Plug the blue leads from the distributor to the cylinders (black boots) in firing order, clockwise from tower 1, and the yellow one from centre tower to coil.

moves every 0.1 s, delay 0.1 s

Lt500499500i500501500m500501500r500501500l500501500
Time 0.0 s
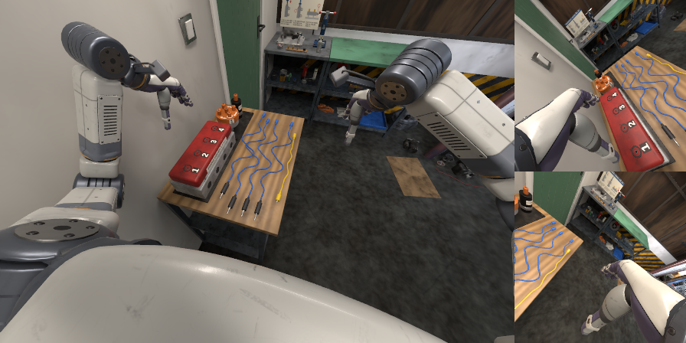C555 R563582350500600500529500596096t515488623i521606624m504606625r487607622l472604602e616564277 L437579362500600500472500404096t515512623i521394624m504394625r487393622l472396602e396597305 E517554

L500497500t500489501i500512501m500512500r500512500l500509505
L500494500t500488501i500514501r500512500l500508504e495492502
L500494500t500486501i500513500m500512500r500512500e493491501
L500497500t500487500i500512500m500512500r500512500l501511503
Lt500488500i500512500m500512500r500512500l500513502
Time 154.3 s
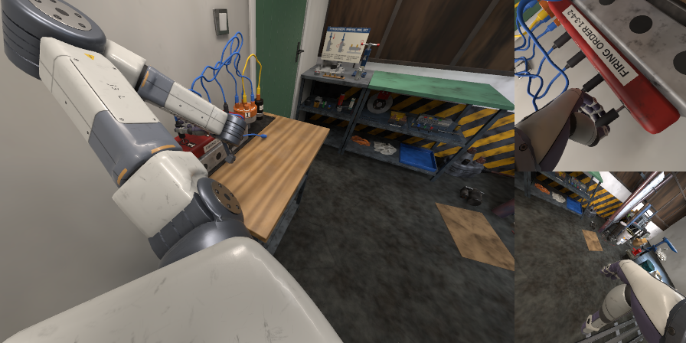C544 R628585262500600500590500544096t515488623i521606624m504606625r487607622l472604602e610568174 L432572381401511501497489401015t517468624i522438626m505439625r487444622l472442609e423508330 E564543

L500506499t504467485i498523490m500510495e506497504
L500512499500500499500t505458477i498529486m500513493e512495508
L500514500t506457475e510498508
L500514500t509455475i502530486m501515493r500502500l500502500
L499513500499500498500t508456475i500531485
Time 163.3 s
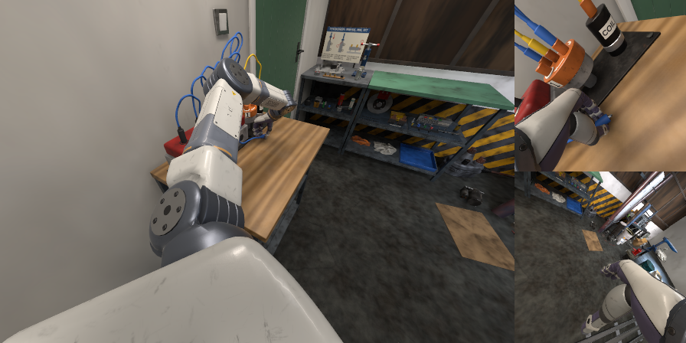C544 R628585262500600500590500544096t515488623i521606624m504606625r487607622l472604602e610568173 L504614441493599493573501431010t516466624i516440627m504442625r488449621l472447609e478534366 E564543

L502469502500502500500
L503466502500505502500
L505466503500511503500t502467485i499525490l500501500
L507467505499515504500
L507471505499518505500
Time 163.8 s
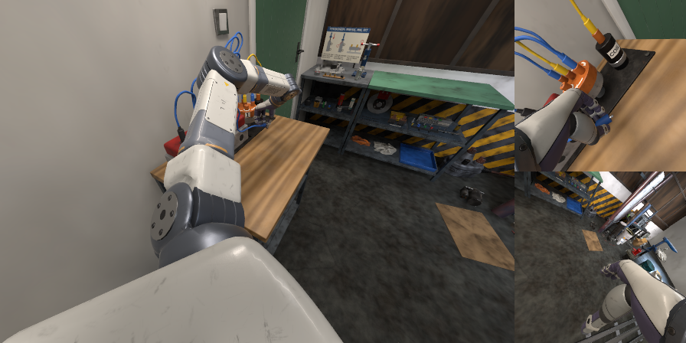C544 R628585262500600500590500544096t515488623i521606624m504606625r487607622l472604602e610568174 L506597443488599494562502422011t517468625i526442627m504442626r487447621l473448610e475528364 E564543

L508474505499519505500m500512495l500502499
L508475505499519505500
L507475505499519505500e495489496
L507476505500519504500t503463484i492522491e494489496
L508475505500519504500
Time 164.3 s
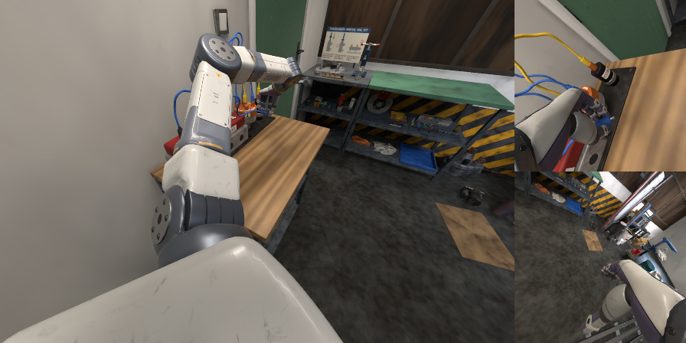C544 R628585262500600500590500544096t515488623i521606624m504606625r487607622l472604602e610568174 L510584445478598498532505405010t517469625i526443627m503443626r487447621l472450609e472522362 E564543

L508475504499519505500
L508476504499519505500i495525490m501512494l500501500
L507476505499519505500
L507476505500519504500
L507476504500519504500
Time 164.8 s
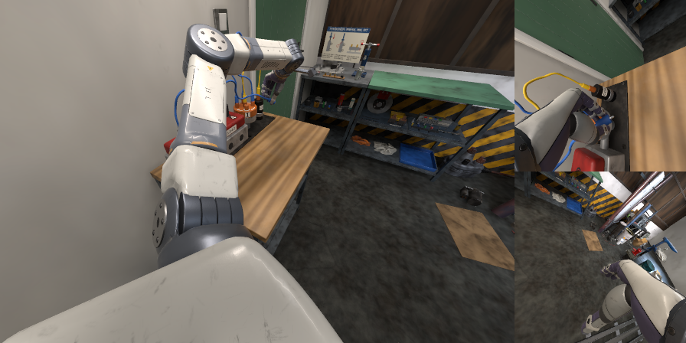C544 R628585262500600500590500544096t515488623i521606624m504606625r487607622l472604602e610568174 L514571448470595506497505400010t517468625i523442628m503443626r487447621l472451609e469519360 E564543

L507476504499519505500
L507475504499519505500
L507475505499519505500
L507476504499519505500
L506476505500519505500
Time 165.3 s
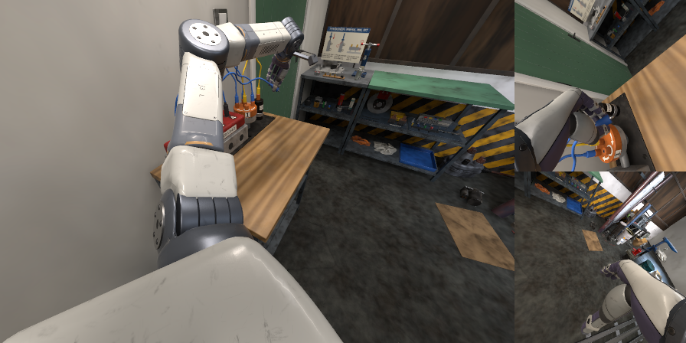C544 R628585262500600500590500544096t515488623i521606624m504606625r487607622l472604602e610568174 L517558451466593516462502407010t517468625i523442628m503443626r487448621l472451609e469517360 E564543

L506476504500519505500
L506477504500519505500
L504478504500519506500
L502481504501518507500
L499484503503517508500
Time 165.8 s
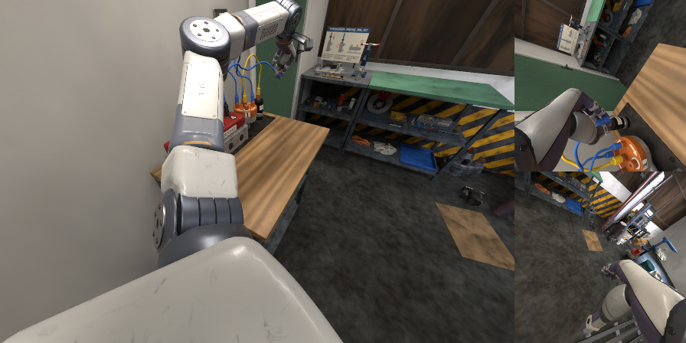C544 R628585262500600500590500544096t515488623i521606624m504606625r487607622l472604602e610568174 L519546453464589528434497425010t517468625i523442628m503444626r488448621l472451609e471516359 E564543

L496486503505517508500
L492491502507516509500
L488496501508515510500
L483502501510513511500
L480507500512511511500
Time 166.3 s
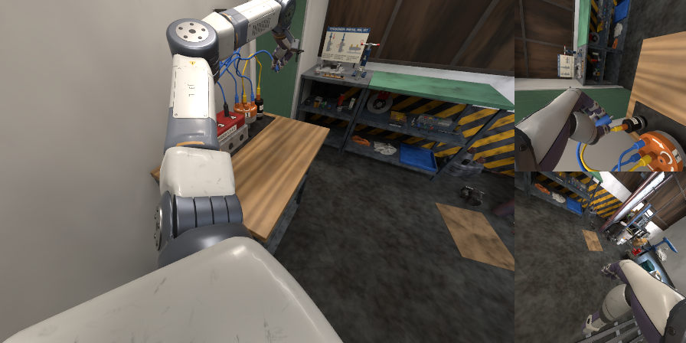C544 R628585262500600500590500544096t515488623i521606624m504606625r487607622l472604602e610568174 L514541455460577550417492445010t517468625i523442628m503444626r488448621l472451609e461518359 E564543

L477513499514508511500
L475516498514506510500
L479517498512504508500
L483514499510502506500e480549505
L486512499509502505500e490569508
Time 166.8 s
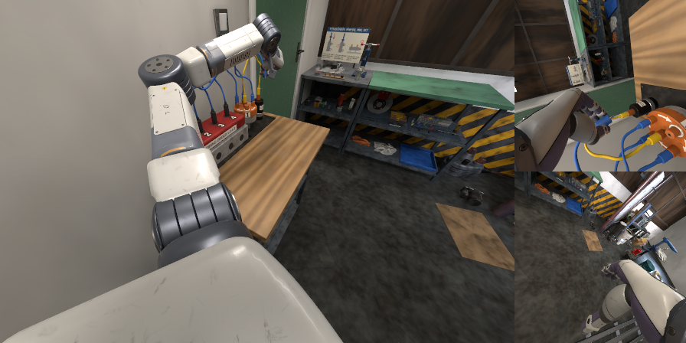C544 R628585262500600500590500544096t515488623i521606624m504606625r487607622l472604602e610568174 L503548455455556570413490452010t517468625i523442628m503444626r488448621l472451609e444537360 E564543

L488512499510502505500e507591509
L484515499512502506500
L477519499513501508500
L470522498515501509500
L468522498516501509500
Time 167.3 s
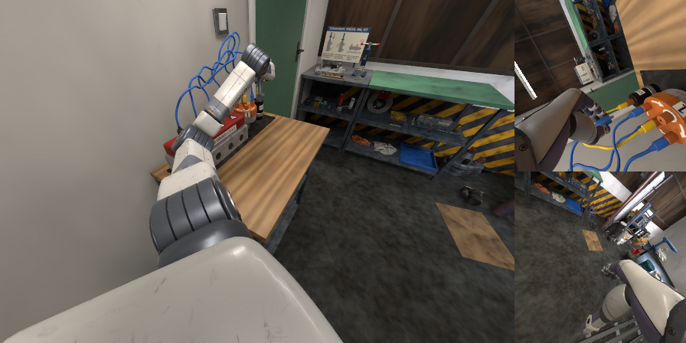C544 R628585262500600500590500544096t515488623i521606624m504606625r487607622l472604602e610568174 L494555455453534582412490454010t517468625i523442628m503444626r488448621l472451609e448580358 E564543

R499499500 L499500500500500500500
hold
hold
hold
L498499501
hold
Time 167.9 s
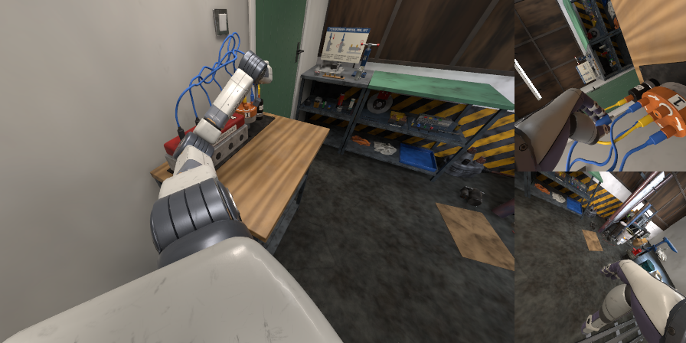C544 R628585262500600500590500544096t515488623i521606624m504606625r487607622l472604602e610568174 L494555455453534582412490454010t517468625i523442628m503444626r488448621l472451609e448580359 E564543

R499499501
R499497501 L499502501
R499495501e500495499 Le500499498
R499492501e500492499 Le501499497
R499490500e500490499 Le501498497
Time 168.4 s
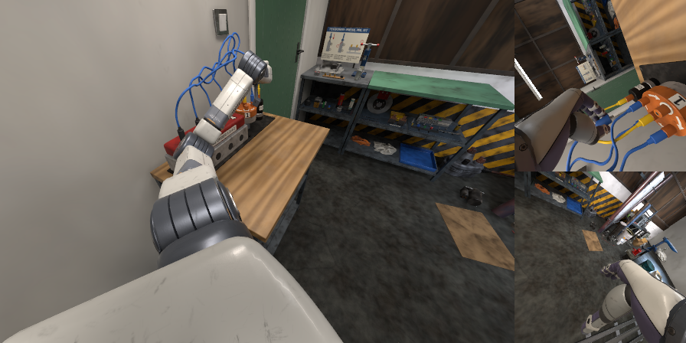C544 R628585262500600500590500544096t515488623i521606624m504606625r487607622l472604602e610568174 L494556455453534582412490454010t517468625i523442628m503444626r488448621l472451609e448581358 E564543

R500489499e500489499 Le500498497
R500486499e500486500 Le500496496
R500484500e500484500 Le500495495
R500482501e500482500 Le500494494
R500482500e500481500 Le500494494
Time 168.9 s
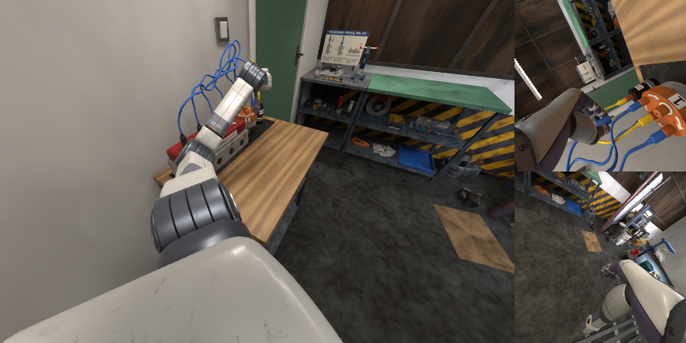C544 R628585262500600500590500544096t515488623i521606624m504606625r487607622l472604602e610567174 L494563455453534582412490454010t517468625i523442628m503444626r488448621l472451609e448586356 E564543

R500480500e500480500 Le500494493
R500479500e500479500 Le500492493
R500478500e500478500 Le499491493
R499478500e500479500 Le500492493
R500477500e500479500 Le500492493
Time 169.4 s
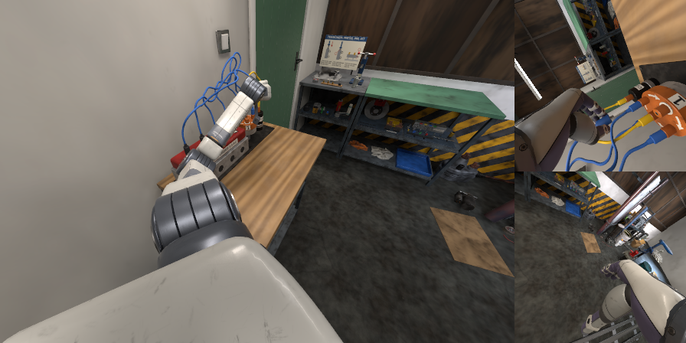C544 R628585262500600500590500544096t515488623i521606624m504606625r487607622l472604602e610567174 L494574455453534582412490454010t517468625i523442628m503444626r488448621l472451609e448593352 E564543

R500476500e500478501 Le500491493
R500478500e500479500 Le500490493
R500478500e500478500 Le500489493
R500479500e500478500 Le500489493
R500480500e500480500 Le500489493
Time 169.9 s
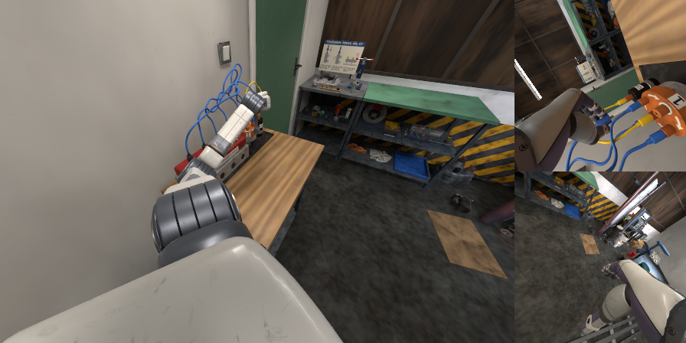C544 R628584262500600500590500544096t515488623i521606624m504606625r487607622l472604602e610566174 L494585455453534582412490454010t517468625i523442628m503444626r488448621l472451609e448599348 E564543

R500481500e500480499 L500500500e500489493
R500483500e500481499 Le501489493
R500484500e499482499 Le501489493
R500486500e500485499 Le501490494
R500489500e500488499 L500500500e500493496
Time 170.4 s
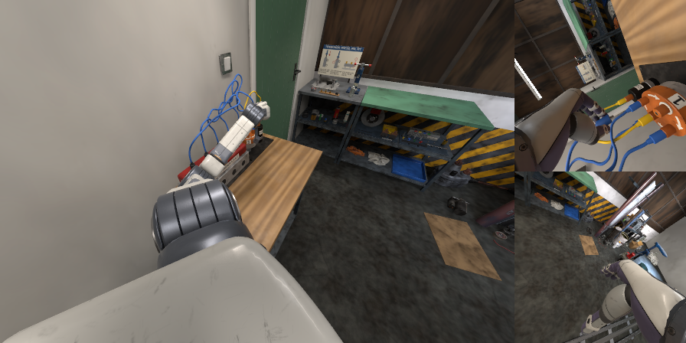C544 R628585262500600500590500544096t515488623i521606624m504606625r487607622l472604602e610568174 L494596455453534582412490454010t517468625i523442628m503444626r488448621l472451609e449604345 E564543

R500492500e500492500 Le500495498
R500493500e500493500 L500499500e500496498
R500495500 Le500497499
hold
R500499500
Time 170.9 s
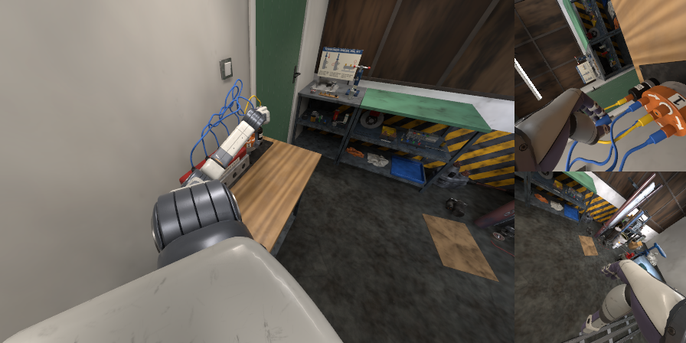C544 R628585262500600500590500544096t515488623i521606624m504606625r487607622l472604602e610568174 L494600455453534582412490454010t517468625i523442628m503444626r488448621l472451609e449606344 E564543

hold
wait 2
L491507500504497501500
L483514501508494503500
L479518501510493503500
L481515501510493503500
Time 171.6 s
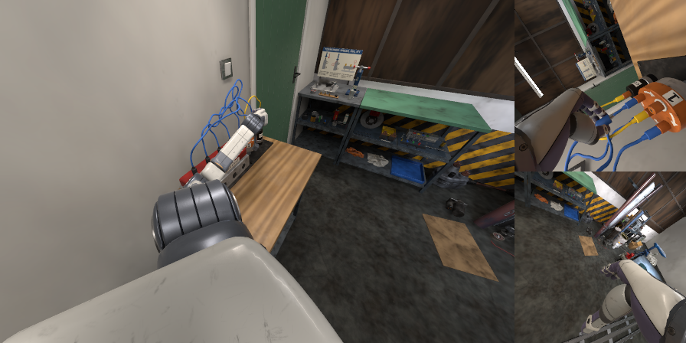C544 R628585262500600500590500544096t515488623i521606624m504606625r487607622l472604602e610568174 L489603455448527581415491448010t517468625i523442628m503444626r488448621l472451609e449611339 E564543

L488510500506496502500
hold
hold
hold
hold
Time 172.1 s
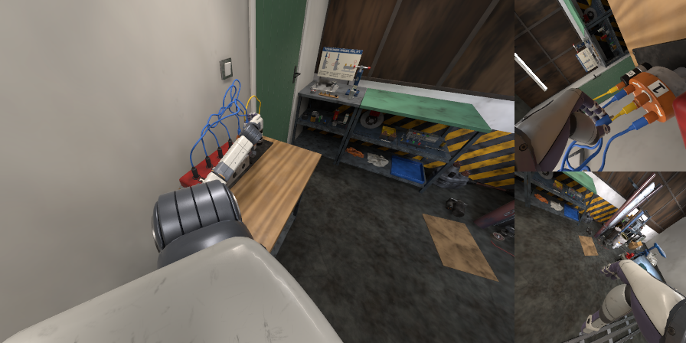C544 R628585262500600500590500544096t515488623i521606624m504606625r487607622l472604602e610568174 L485606455444520580417494444010t517468625i523442628m503444626r488448621l472451609e450614336 E564543

hold
L501499500
hold
hold
hold
L500509500
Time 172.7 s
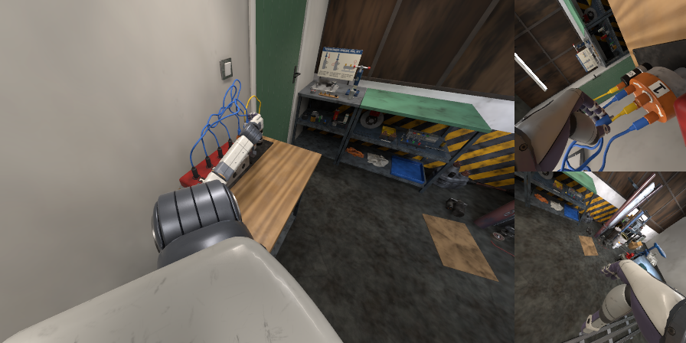C544 R628585262500600500590500544096t515488623i521606624m504606625r487607622l472604602e610568174 L485606455444520580417494444010t517468625i523442628m503444626r488448621l472451609e451614336 E564543

L500518500
L499525499499500500500
L499525499
L499522499499500500500
L500517500499500500500
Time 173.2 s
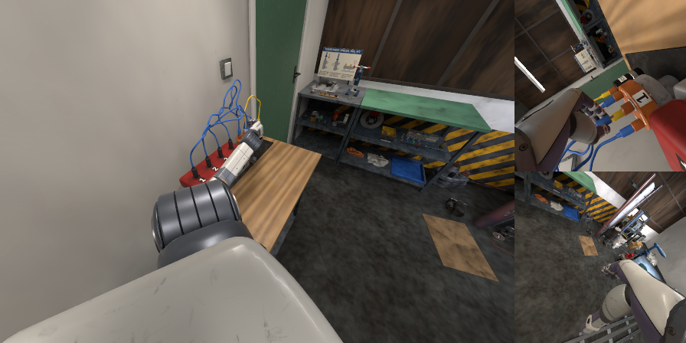C544 R628585262500600500590500544096t515488623i521606624m504606625r487607622l472604602e610568174 L485617455444521580417493444010t517468625i523442628m503444626r488448621l472451609e453618333 E564543

L500511500
L500508501
L499505502499500500500
L499503503
L500505501498500499500
